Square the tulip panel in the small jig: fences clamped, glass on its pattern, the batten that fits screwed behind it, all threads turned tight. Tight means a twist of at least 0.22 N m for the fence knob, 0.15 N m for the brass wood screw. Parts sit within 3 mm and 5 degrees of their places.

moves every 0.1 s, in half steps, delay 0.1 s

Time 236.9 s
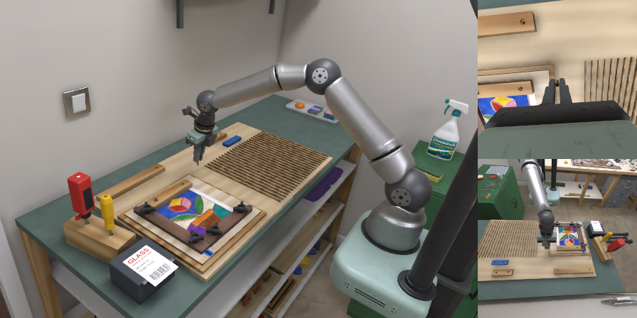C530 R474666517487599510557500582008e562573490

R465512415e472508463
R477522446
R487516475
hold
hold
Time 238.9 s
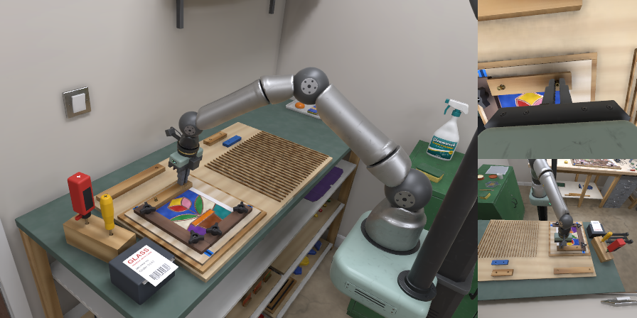C530 R465676497487599509557500582008e553577482

R500500500
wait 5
R500500500500500500511
hold
hold
hold
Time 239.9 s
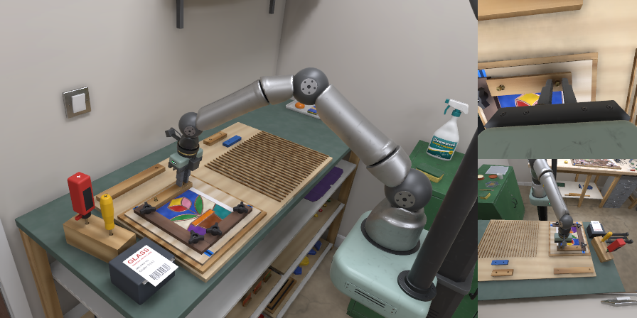C530 R465676497487599510557500582019e553577482

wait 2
R500472502
R500442500500500502540
R495418494500498502540
R484408485502494502530
R467408469505488506500
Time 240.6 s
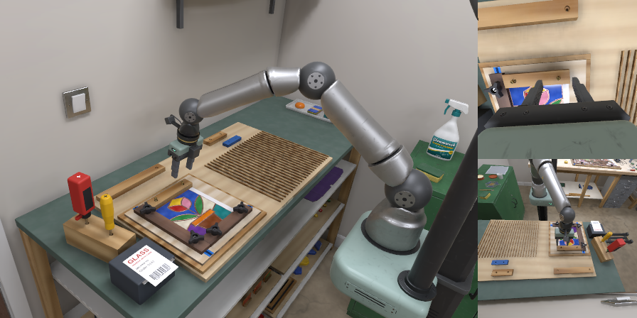C530 R464662496485598510556500583060e556573480

R451414455505482510500
R442420447507478511500
R438422446507476511500
R442426445505478512500
R447434451503480512500
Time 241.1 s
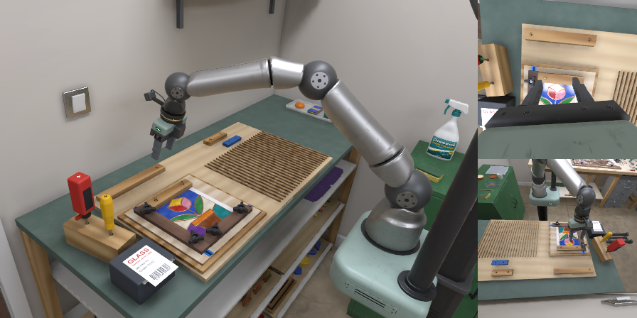C530 R450638483474596511539500592060e555570473

R458448462503484510500
R469462473503488506500
R484480485
R496494496500498502500
hold
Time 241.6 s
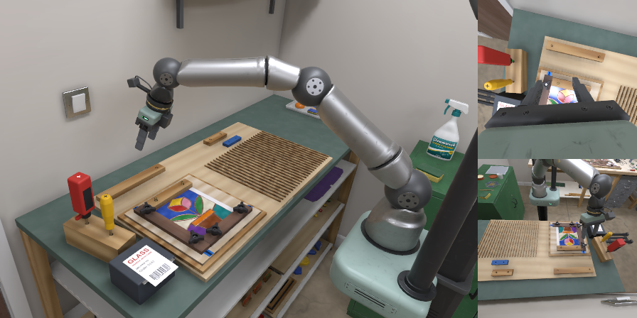C530 R441628475468594510529500596060e551573467

hold
B500501500
B500508500
B500520500
B499534500
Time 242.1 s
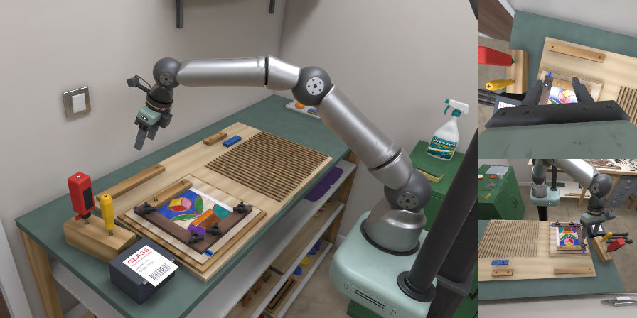C530 R440628474467594510529500596060e551573467

R498502496 B499546500
B500554500
B499558501
B499557501
B500553500
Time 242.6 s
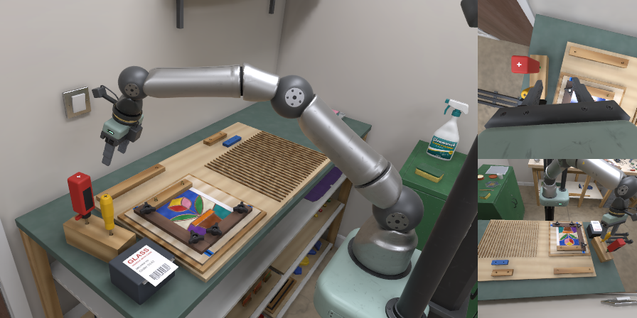C530 R424628450467594510528500596060e536573445

B500546500
B499536500
B499523500
hold
hold
